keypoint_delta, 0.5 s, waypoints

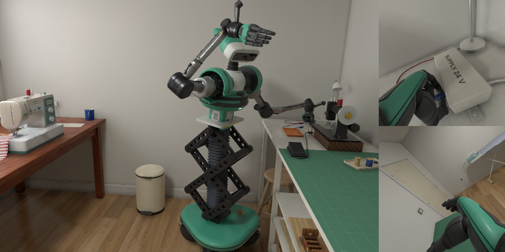R 315 -66 1207, 92 20 -34, -36 9 -93, 96, tips 15 -12 123, 21 106 124, 4 106 125, -13 107 122, -28 104 102. L 942 541 2201, 28 96 -2, -7 0 -100, 1, tips 17 -35 106, 18 -57 108, 7 -45 63, -10 -43 56, -22 -41 51. Base. Camera 555, 0 25 97, 100 -1 0

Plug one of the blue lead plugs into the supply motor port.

R499501500500498500500499500 L502498499499500497500500505t500503500i500498500m500500500r500500500l501500500 B500500500
